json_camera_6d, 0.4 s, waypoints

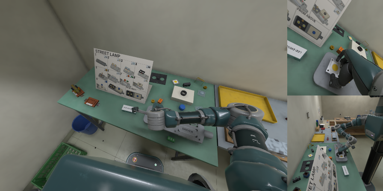R 63 119 607, -5 55 83, 36 -77 53, 30, tips 15 16 111, 16 77 111, 6 45 63, -10 43 56, -22 42 51. Base. Camera 1461, 0 -57 -82
{"arm": {"position": [0.063, 0.119, 0.607], "rotation": [-0.932, -0.328, 0.155, 0.359, -0.769, 0.529], "gripper": 0.030, "thumb": [0.015, 0.016, 0.111], "index": [0.016, 0.077, 0.111], "middle": [0.006, 0.045, 0.063], "ring": [-0.010, 0.043, 0.056], "little": [-0.022, 0.042, 0.051]}, "base": [0.000, 0.000, 0.000]}

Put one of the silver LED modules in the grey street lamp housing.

{"arm": {"position": [0.062, 0.123, 0.612], "rotation": [-0.932, -0.328, 0.155, 0.359, -0.769, 0.529], "gripper": 0.014, "thumb": [0.016, 0.036, 0.105], "index": [0.019, 0.058, 0.104], "middle": [0.006, 0.045, 0.063], "ring": [-0.011, 0.044, 0.055], "little": [-0.022, 0.042, 0.051]}, "base": [0.000, 0.000, 0.000]}
